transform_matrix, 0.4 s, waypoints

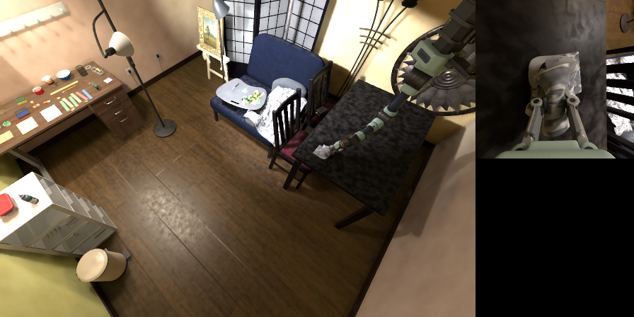R 94 -350 811, -17 -49 -86, -71 -54 44, 19. Base. Camera 978 -1158 2246, -51 2 -86, 6 100 -1
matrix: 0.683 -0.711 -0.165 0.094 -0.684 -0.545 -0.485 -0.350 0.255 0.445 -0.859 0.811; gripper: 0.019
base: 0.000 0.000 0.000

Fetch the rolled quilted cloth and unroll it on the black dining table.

matrix: 0.684 -0.709 -0.172 0.094 -0.683 -0.541 -0.490 -0.350 0.254 0.453 -0.854 0.811; gripper: 0.066
